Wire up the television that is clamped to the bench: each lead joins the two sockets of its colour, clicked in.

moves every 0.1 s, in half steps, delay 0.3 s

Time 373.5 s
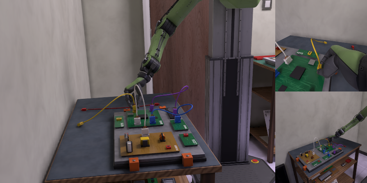C516 R492609574507585448400503492004t514534624i515561625m507545563r490543556e537531660

R503504494521502507500t503527489i505472487
R502506496518502504500t503526490
R500506498i504473488
R498508500t503525490
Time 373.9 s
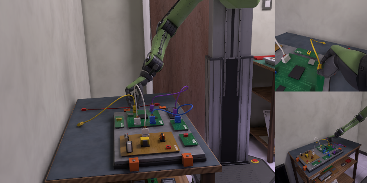C516 R493609573501591459400499495004t513534624i516561625m507545563r490543556e539532657

R496508502i504474488
Rt504525490
R494508501i502475489
R492508501
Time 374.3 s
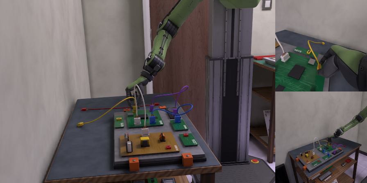C516 R493609573500593463400498496004t513534624i518561625m507545563r490543556e539533655

hold
hold
hold
R496506502t504525491i501476490
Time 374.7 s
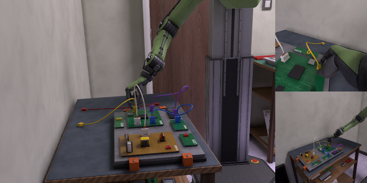C516 R493609573500593463400498496005t514533624i519560625m507545563r490543556e539533655

R498506502
R498504502502498500500t504524491i500477490
R500504502500496500500i498478490
R500504502496494500500t504524491
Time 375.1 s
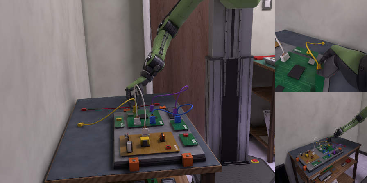C516 R493609573500593463400498496005t515533624i522560625m507545563r490543556e539533655

R498504502490494497500t506524491
R496506504488496497500
R494504503490498497500t508524491i495478489
hold
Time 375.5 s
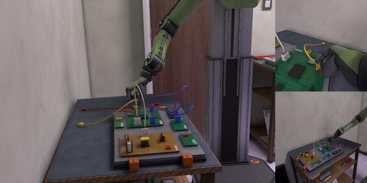C516 R493609573502592460400499493003t514534624i525559625m507545563r490543556e539532657

Rt510524492
Rt509524491i498478490
hold
hold
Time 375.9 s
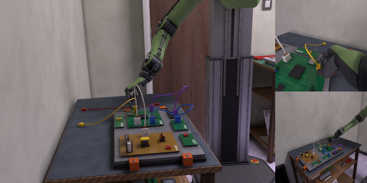C516 R493609573503590456400500492005t516533625i521560625m507545563r490543556e538532658

hold
hold
hold
hold
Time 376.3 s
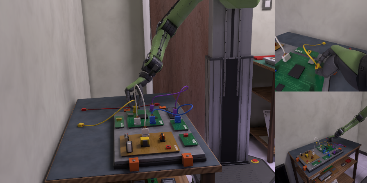C516 R493610574503590457400500492005t519532625i525559625m507545563r490543556e538532658

R498500500502502500500
R498500500504504500500t506524491
R498502500506506501500i495479491
R498502500506506501500t505523492
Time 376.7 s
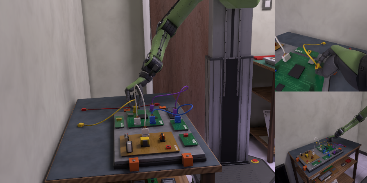C516 R493610574503590457400500492005t519532625i525559625m507545563r490543556e538532658

R498502502i496480492
R500504504504500500500t502522492i498480492
hold
Rt499521492i502482493
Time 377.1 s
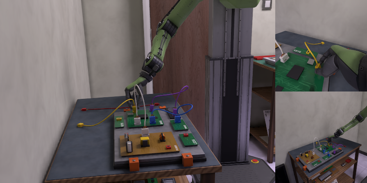C516 R492610574501592460400499496005t523533625i519561625m507545563r490543556e539532656

Rt496519493
hold
R500502500
Rt494519493i503481493
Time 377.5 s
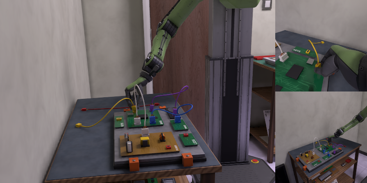C516 R492610574501592461400499495003t525534624i516561625m507545563r490543556e539532656

hold
hold
Rt493519493
hold
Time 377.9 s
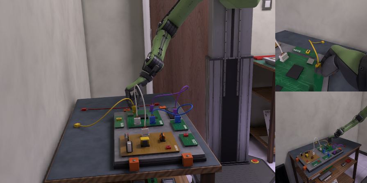C516 R492610574501592461400499495004t524534624i516561625m507545563r490543556e539532656

hold
R498504504500490502500
R498504504498478504500
R495504506497470506500
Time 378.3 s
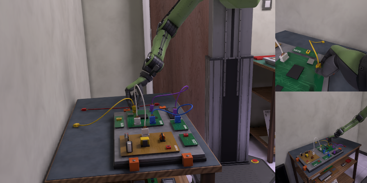C516 R492610574501592461400499495004t521534624i515562625m507545563r490543556e539532656

R495504506495466507500t494519493i503479492
R495504506495468507500
R495504506497472508500
R496504504497482506500
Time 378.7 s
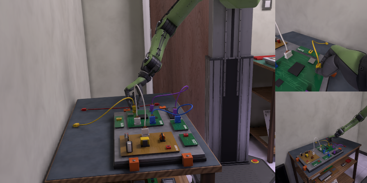C516 R492610574505591459403495477004t521534624i515562625m507545563r490543556e537531659

hold
hold
Rt494519493i504479492
R496504504502502500500
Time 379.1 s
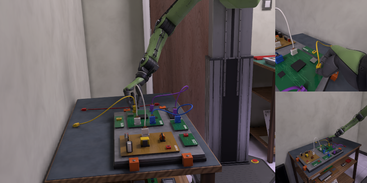C516 R492610574508590457407491464004t520534624i515562625m507545563r490543556e536530661

R498504502504510498500
R500504502508518499500
R502504500510524497500
R502504500510524497500
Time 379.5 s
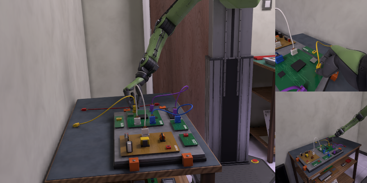C516 R492610574508590457407491465005t519534624i516562626m507545563r490543556e536530661

R500504500506516499500
R498506502504504500500
R494506503500498500500
R492508503500496500500
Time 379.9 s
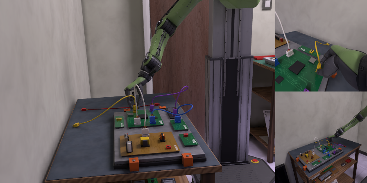C516 R493609574503592462402495480005t515534624i517562626m507545563r490543556e537531659

R494508503500494502500
R496508502500494502500
R498508502502502500500
R500508502506512499500
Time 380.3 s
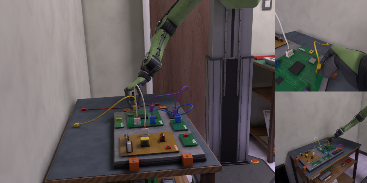C516 R492609574503592461403494477005t515533624i517561625m507545563r490543556e537531658

R500508500506516497500
R498508502504514498500t500520493
R496508504502502500500
R493510505498488502500
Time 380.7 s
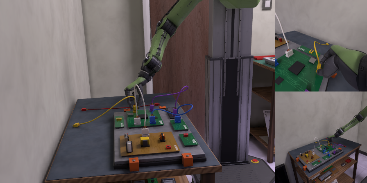C516 R493609574502593462402495481005t514533624i517561625m507545563r490543556e538531658

R493510507498488502500
R495510506
R498510504
R498510504502502500500
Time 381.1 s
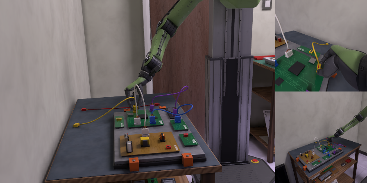C516 R492610574503592461402494479005t515533624i517561625m507545563r490543556e538531658

hold
Rt500520493i502480492
hold
R498506504
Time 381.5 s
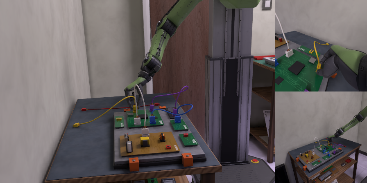C516 R492610574503592461402495479005t515533624i517561625m507545563r490543556e538531658

R498502502
R498498502504508498500
R500496502504518498500
R500496500506524497500
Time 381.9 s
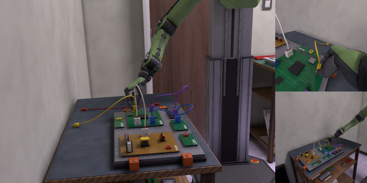C516 R492609574503592462402495479005t515533624i515561625m507545563r490543556e537531658

R502498498506528497500
R502498500506520497500
hold
hold
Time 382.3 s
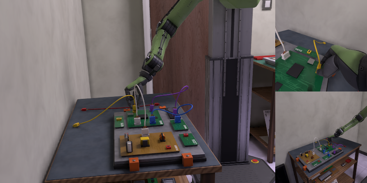C516 R492609574500593464400497492005t515533624i515561625m507545563r490543556e538532657

R500500502500500500500t503520493
hold
hold
hold
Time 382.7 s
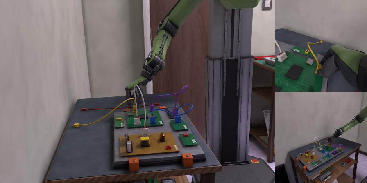C516 R492609574498594466400498498005t514533624i515561625m507545563r490543556e539533655

hold
hold
hold
R500498500490500497500
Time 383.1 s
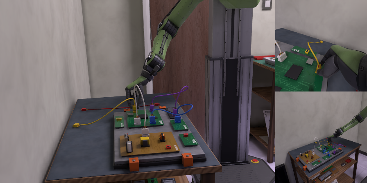C516 R492609574498594466400498498005t515533624i515561625m507545563r490543556e539533655

R500498502481500494500t503526490i504476489
R500498504477498493500t503527489i505475488
R500498504479498492500i502474488
R500500502483502492500t508527489
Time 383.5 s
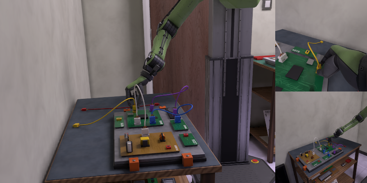C516 R492609574500592460400499498005t514533624i518561625m507545563r490543556e539532657

R502502500487504492500
R502500500
hold
hold
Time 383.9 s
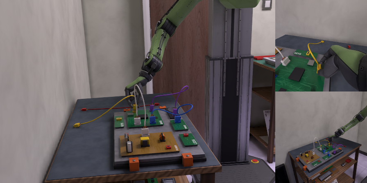C516 R493609574505586449400505499005t513533624i518560625m507545563r490543556e537531660

R500500500
hold
R500502500504504500500
R502504500506508501500t507528489i503475489
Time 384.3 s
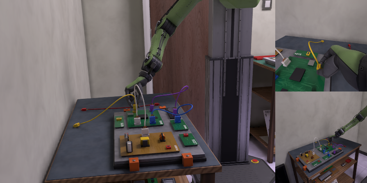C516 R493608574505585448400505499005t514533624i518560625m507545563r490543556e537531660

R502504498508510499500
R500504498508510499500
R500504500
R500502500502502500500t500528488i505476489
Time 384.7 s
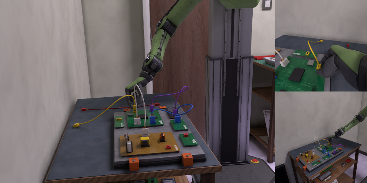C516 R493609574503587451400505504005t518533625i515560625m507545563r490543556e538532658

R498502502
hold
R496502500t499527489i505475489
hold
